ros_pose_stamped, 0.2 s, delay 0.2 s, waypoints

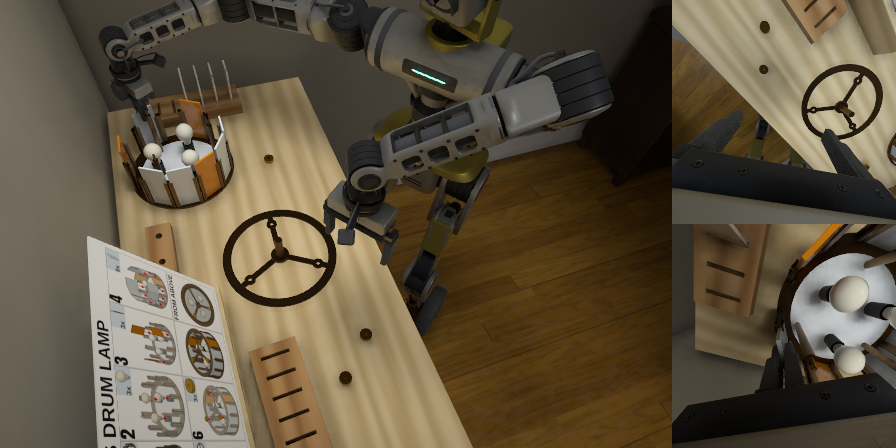R 346 -662 121, 0 0 -100, 13 99 0, 5. L 441 49 247, 0 0 -100, 0 -100 0, 110. Base. Camera 874 256 969, -50 -29 -81, -55 84 4
right_pose: {position: {x: 0.3460, y: -0.6620, z: 0.1214}, orientation: {x: 0.064, y: 0.998, z: -0.001, w: 0.001}}
right_gripper: {position: 0.0045}
left_pose: {position: {x: 0.4407, y: 0.0495, z: 0.2471}, orientation: {x: 1.000, y: 0.000, z: 0.000, w: 0.000}}
left_gripper: {position: 0.1100}
base: {forward: 0.0000, left: 0.0000, turn_left: 0.000}

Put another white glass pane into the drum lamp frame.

right_pose: {position: {x: 0.3459, y: -0.6621, z: 0.1214}, orientation: {x: 0.064, y: 0.998, z: 0.000, w: 0.002}}
right_gripper: {position: 0.0145}
left_pose: {position: {x: 0.4408, y: 0.0495, z: 0.2473}, orientation: {x: 1.000, y: 0.000, z: 0.000, w: 0.000}}
base: {forward: -0.0003, left: -0.0001, turn_left: 0.000}
